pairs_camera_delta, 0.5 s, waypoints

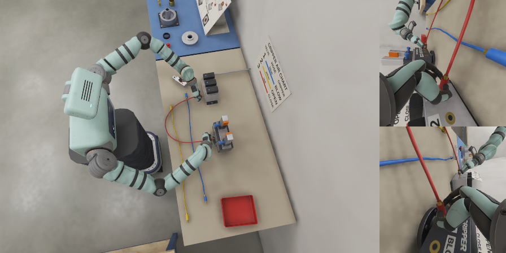R 128 79 1216, 51 14 85, -23 -93 29, 5, tips 15 26 90, 15 49 92, 5 38 53. L 72 -196 1309, 53 22 82, -12 -94 33, 5, tips 15 -26 91, 16 -50 92, 5 -38 52. Base. Camera 1227, 0 -32 -95

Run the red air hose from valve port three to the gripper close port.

R: position x=+2 y=+0 z=+0 rotation rx=-0.1 ry=+0.2 rz=+0.0 grip=-5 thumb thumb_x=+0 thumb_y=+5 thumb_z=-2 index index_x=+1 index_y=-5 index_z=-2 middle middle_x=+0 middle_y=+0 middle_z=+0 | L: position x=+2 y=+0 z=+0 rotation rx=+0.0 ry=+0.1 rz=-0.1 grip=-5 thumb thumb_x=+0 thumb_y=-5 thumb_z=-2 index index_x=+1 index_y=+5 index_z=-2 middle middle_x=+0 middle_y=+0 middle_z=+0 | base forward=+0 left=+0 turn_left=+0.0
